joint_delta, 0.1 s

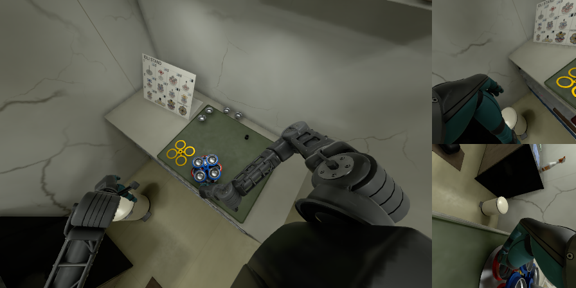R joints 22 48 -84 124 -11 -69 20, 324 -139 900, 36 -47 -81, 55 81 -22, 0, tips 15 39 124, 17 51 125, 6 44 68, -10 42 60. L joints 49 37 -61 115 28 -87 63, 526 102 1107, 0 0 -100, -100 0 0, 96, tips 15 12 123, 21 -106 124, 4 -106 125, -13 -107 122. Torso joints 528. Base. Camera 201 -48 1672, 29 -35 -89, -76 -65 0

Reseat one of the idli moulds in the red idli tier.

R502502502499504504498500t500503499i501497499m500500501r500500500 L500500500499500500500500 B500500500
